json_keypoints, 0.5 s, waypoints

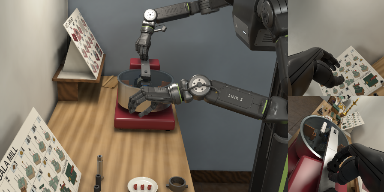R 454 -405 246, 0 0 -100, 34 94 0, 25, tips 12 22 103, 19 60 105, 5 59 104, -8 33 54, -18 33 48. L 501 309 304, 57 0 -82, -82 0 -57, 22, tips 12 -22 104, 18 -57 106, 3 -57 106, -11 -58 102, -23 -59 92. Base. Camera 527 1307 795, -4 -91 -40, -100 3 5
{"right": {"points": [453.6, -405.0, 366.4, 446.0, -426.4, 246.5, 461.2, -384.4, 246.3], "thumb": [11.8, 22.4, 103.4], "index": [19.4, 60.3, 104.7], "middle": [4.7, 59.0, 104.4], "ring": [-7.9, 33.3, 53.6], "little": [-17.6, 32.9, 48.2]}, "left": {"points": [432.0, 308.6, 401.8, 483.6, 309.0, 291.4, 518.3, 308.9, 315.8], "thumb": [12.5, -21.8, 104.2], "index": [18.2, -56.6, 105.6], "middle": [2.8, -57.2, 105.6], "ring": [-10.7, -57.6, 102.5], "little": [-22.9, -59.1, 91.9]}, "base": [0.0, 0.0, 0.000]}

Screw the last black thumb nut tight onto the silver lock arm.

{"right": {"points": [452.8, -404.8, 366.7, 437.9, -408.8, 246.8, 465.6, -401.3, 246.6], "thumb": [16.2, 49.0, 92.5], "index": [18.4, 45.7, 100.9], "middle": [4.8, 46.1, 99.5], "ring": [-7.9, 33.3, 50.3], "little": [-16.7, 34.0, 44.6]}, "left": {"points": [431.7, 309.3, 401.9, 483.2, 309.6, 291.5, 517.9, 309.6, 315.8], "index": [18.1, -56.3, 105.5], "middle": [2.9, -56.9, 105.5], "little": [-23.5, -59.2, 91.9]}, "base": [0.1, 0.1, 0.000]}
